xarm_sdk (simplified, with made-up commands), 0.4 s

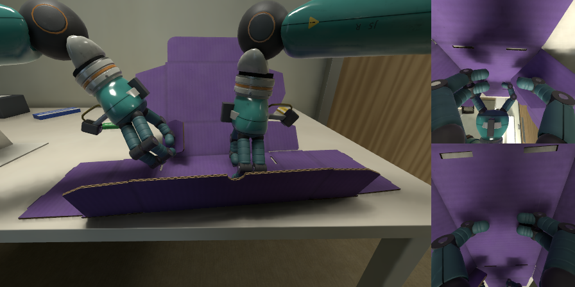R 487 -43 3, -1 10 -99, -99 -10 0, 42, tips 0 -30 130, 12 29 130, -12 29 130. L 496 83 45, 7 -57 -82, 99 10 1, 42, tips 0 30 129, 12 -29 131, -12 -29 131. Base. Head 0 24. Camera 191 0 198, 91 0 -41, 0 -100 0
right.set_servo_cartesian([486.6, -43.2, 3.2, 179.9, 6.0, -84.0])
right.set_gripper_position(283)
right.move_thumb(0.0, -30.4, 130.0)
right.move_index(11.5, 28.6, 129.8)
right.move_middle(-11.5, 28.8, 130.4)
left.set_servo_cartesian([496.2, 82.8, 44.6, 179.1, 35.1, 95.4])
left.set_gripper_position(281)
left.move_thumb(0.0, 29.6, 129.3)
left.move_index(11.5, -29.3, 130.8)
left.move_middle(-11.5, -29.0, 130.6)
base.move(0.0, 0.0, 0.0)
head.move(0.0, 24.1)

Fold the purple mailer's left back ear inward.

right.set_servo_cartesian([487.3, -43.8, -8.2, 180.3, 6.5, -83.9])
right.set_gripper_position(301)
right.move_thumb(0.0, -30.1, 130.1)
right.move_index(11.5, 33.7, 136.9)
right.move_middle(-11.5, 29.0, 130.7)
left.set_servo_cartesian([498.9, 82.7, 42.7, 179.3, 35.1, 95.4])
left.set_gripper_position(286)
left.move_thumb(0.0, 30.5, 130.2)
left.move_index(11.5, -29.5, 130.4)
left.move_middle(-11.5, -29.1, 130.5)
base.move(0.0, -0.1, 0.0)
